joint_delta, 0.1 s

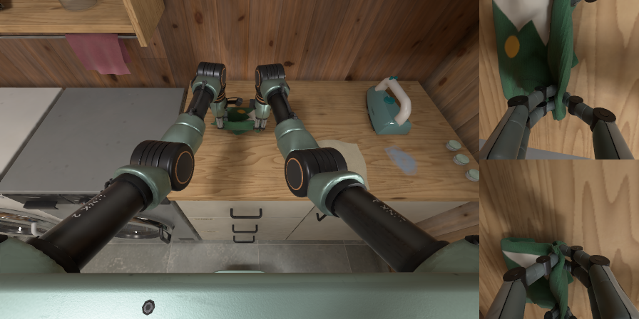R joints 51 -15 43 -8 -87 -167, 676 -73 928, 14 6 -99, -99 4 -13, 0, tips 0 -8 143, 12 7 146, -12 6 145. L joints 54 -16 38 -8 -85 11, 683 65 929, 14 -6 -99, -99 3 -14, 1, tips 0 11 145, 12 -8 147, -12 -8 146. Torso joints 782. Base. Head 0 57. Camera 126 0 1530, 54 0 -84, 0 -100 0

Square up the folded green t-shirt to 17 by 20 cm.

R495499501502488501500t500528481i500475486m500478487 L491500508502485494499t500468479i500527484m500525486 B500500500 E500499
